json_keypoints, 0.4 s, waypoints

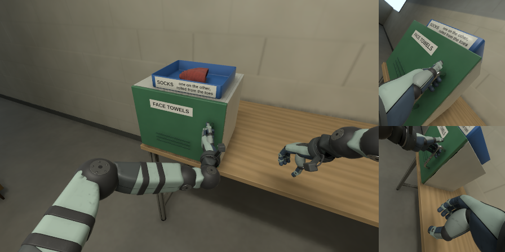R 576 -236 200, -1 0 -100, 90 43 -1, 36, tips 13 15 104, 18 63 106, 3 63 105, -11 64 102. L 696 -22 218, 78 -62 1, -62 -78 -1, 0, tips 54 -80 67, 19 -68 88, 4 -71 93, -11 -67 89. Base. Head 9 34. Camera 146 13 629, 81 12 -57, 15 -99 0
{"right": {"points": [576.9, -235.7, 320.4, 551.0, -248.2, 200.7, 601.0, -224.1, 200.2], "thumb": [12.6, 15.0, 104.4], "index": [18.0, 63.1, 105.5], "middle": [3.1, 63.3, 105.1], "ring": [-10.5, 64.1, 102.2]}, "left": {"points": [602.1, 52.3, 217.3, 690.0, -30.0, 218.4, 702.4, -14.3, 218.5], "thumb": [54.5, -79.9, 67.4], "index": [19.4, -68.4, 88.4], "middle": [3.7, -70.6, 93.2], "ring": [-10.7, -66.7, 89.4]}, "base": [0.0, 0.0, 0.000], "head": [0.150, 0.600]}

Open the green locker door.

{"right": {"points": [576.1, -235.8, 320.8, 549.8, -248.6, 201.1, 600.1, -224.4, 200.5], "thumb": [12.8, 14.8, 104.4], "middle": [3.2, 63.3, 105.1], "ring": [-10.5, 63.6, 102.2]}, "left": {"points": [588.7, 54.9, 217.4, 676.8, -27.1, 218.4, 689.2, -11.4, 218.5], "index": [19.2, -67.0, 88.2], "middle": [3.6, -70.5, 93.2], "ring": [-10.4, -63.2, 89.0]}, "base": [0.0, -0.1, 0.000]}
